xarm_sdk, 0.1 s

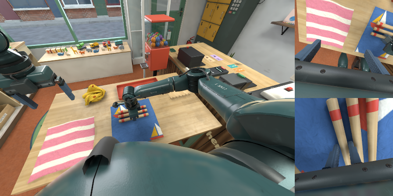R 436 -59 820, 1 0 -100, 100 -6 1, 24. L 439 216 1087, 0 0 -100, 0 -100 0, 110. Base. Head -20 48. Camera 103 -27 1360, 63 -23 -74, -34 -94 0
right.set_servo_cartesian([436.1, -59.1, 820.0, 179.5, 0.2, 86.5])
right.set_gripper_position(182)
left.set_servo_cartesian([439.0, 215.7, 1087.2, 179.9, 0.0, 0.1])
left.set_gripper_position(850)
base.move(0.0, 0.0, 0.0)
head.move(-20.1, 48.0)

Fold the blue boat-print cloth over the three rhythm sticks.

right.set_servo_cartesian([436.1, -59.1, 830.5, 179.5, 0.2, 86.5])
left.set_servo_cartesian([439.0, 215.8, 1087.0, 179.9, 0.0, 0.1])
base.move(-0.1, 0.2, 0.0)
